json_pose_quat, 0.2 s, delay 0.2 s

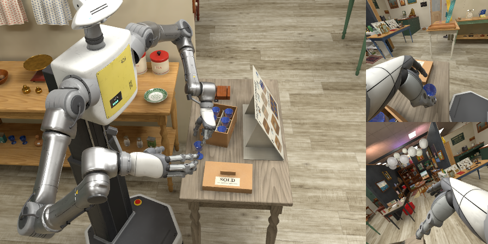R 530 -291 1410, 22 88 -43, 98 -17 14, 104, tips 9 -10 133, 25 112 135, 7 113 135, -11 113 131. L 333 238 922, -27 -37 -89, -80 60 -1, 40, tips 12 -12 134, 17 -90 135, 7 -47 80, -11 -43 71. Base. Camera 948 -976 2238, -37 65 -66, 89 45 -6
{"right": {"position": [0.530, -0.291, 1.410], "rotation": [0.298, -0.623, -0.570, -0.445], "gripper": 0.104, "thumb": [0.009, -0.010, 0.133], "index": [0.025, 0.112, 0.135], "middle": [0.007, 0.113, 0.135], "ring": [-0.011, 0.113, 0.131]}, "left": {"position": [0.333, 0.238, 0.922], "rotation": [0.210, 0.432, -0.870, 0.109], "gripper": 0.040, "thumb": [0.012, -0.012, 0.134], "index": [0.017, -0.090, 0.135], "middle": [0.007, -0.047, 0.080], "ring": [-0.011, -0.043, 0.071]}, "base": [0.000, 0.000, 0.000]}

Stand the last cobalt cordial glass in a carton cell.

{"left": {"position": [0.333, 0.239, 0.917], "rotation": [0.212, 0.433, -0.870, 0.107], "thumb": [0.013, -0.012, 0.134], "ring": [-0.011, -0.044, 0.070]}}
